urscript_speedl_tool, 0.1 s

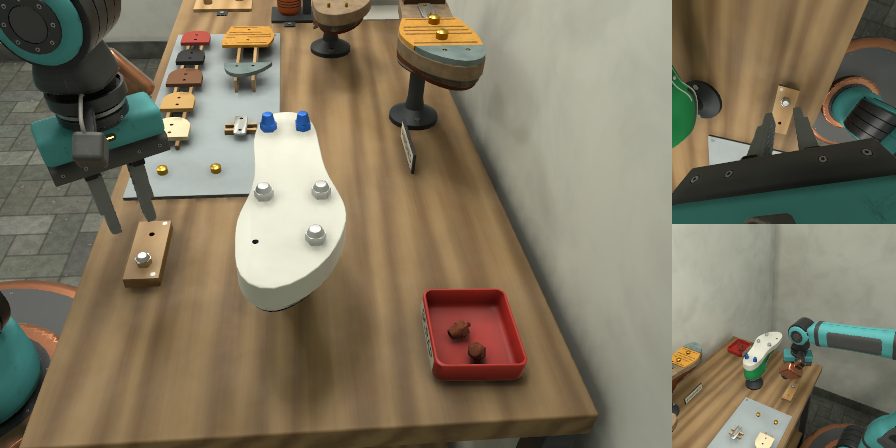R -216 395 464, 5 100 -1, -85 4 -52, 27. Camera 1263, 1 66 75, 100 -1 0

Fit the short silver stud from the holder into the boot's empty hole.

speedl(in_tool([-0.003, 0.004, 0.055, -0.03, -0.02, -0.06]), a=5)
rq_move(193)
